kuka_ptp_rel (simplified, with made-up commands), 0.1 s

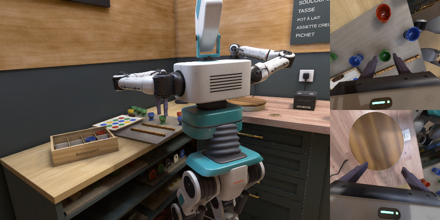R joints 155 78 -133 117 -70 104 -143, 338 -384 213, 0 0 -100, 0 100 0, 128. L joints 89 27 -86 96 -91 93 -5, 461 90 83, 0 0 -100, -96 -28 0, 59. Torso joints 326. Base. Camera -813 595 457, 90 -37 -25, -39 -92 -5

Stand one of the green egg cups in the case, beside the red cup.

L: PTP_REL {A1 -0.47, A2 0.00, A3 -0.30, A4 0.00, A5 -0.47, A6 -0.47, A7 -0.01}
